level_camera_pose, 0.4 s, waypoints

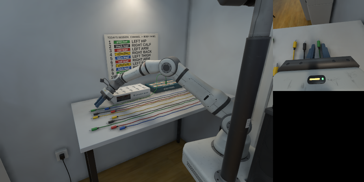R -282 385 875, -69 64 -34, -45 0 89, 23. Base. Camera 427, -1 32 95, 100 4 0
R430596469431564466455500589023 B500500500

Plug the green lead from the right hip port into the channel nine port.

R424601466431564466455500589023
